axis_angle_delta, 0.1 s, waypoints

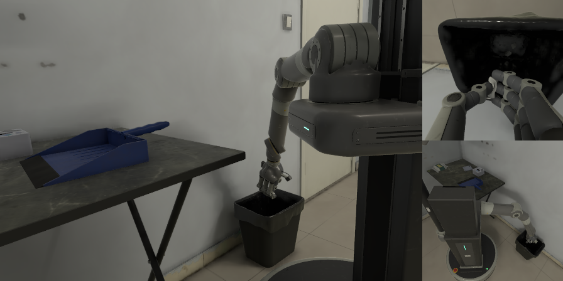R 86 -721 345, 2 -36 -93, 77 60 -22, 0, tips 0 -11 173, 30 7 176, 0 12 178, -30 8 177. Camera 354 683 938, 1 -98 -22, -100 1 -6

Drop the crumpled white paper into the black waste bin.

position: 0.2 -0.3 -2.9; rotation: 0.03 0.39 0.92 2.3; gripper: 0.1; thumb: 0.0 0.3 -0.2; index: 0.0 -0.1 0.0; middle: 0.0 -0.4 -0.1; ring: 0.0 0.0 0.0
